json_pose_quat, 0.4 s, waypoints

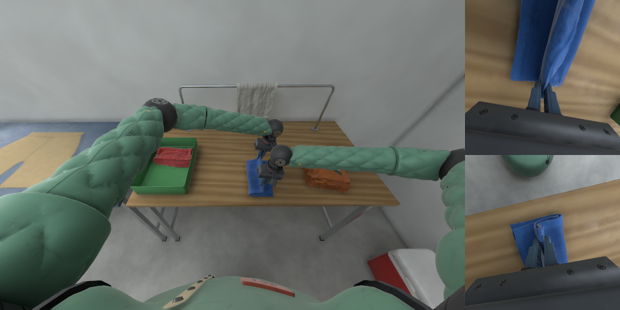R 573 -156 72, 0 21 -98, -1 98 21, 8. L 755 -161 70, 0 21 -98, -1 98 21, 8. Base. Head 0 46. Camera 146 -5 730, 69 0 -73, 0 -100 0
{"right": {"position": [0.573, -0.156, 0.072], "rotation": [0.002, -0.005, 0.995, 0.105], "gripper": 0.008}, "left": {"position": [0.755, -0.161, 0.070], "rotation": [0.000, 0.005, -0.994, -0.106], "gripper": 0.008}, "base": [0.000, 0.000, 0.000], "head": [0.000, 0.803]}

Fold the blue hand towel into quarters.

{"right": {"position": [0.573, -0.175, 0.051], "rotation": [0.002, -0.005, 0.991, 0.130], "gripper": 0.006}, "left": {"position": [0.756, -0.180, 0.048], "rotation": [0.001, 0.005, -0.992, -0.129], "gripper": 0.005}}
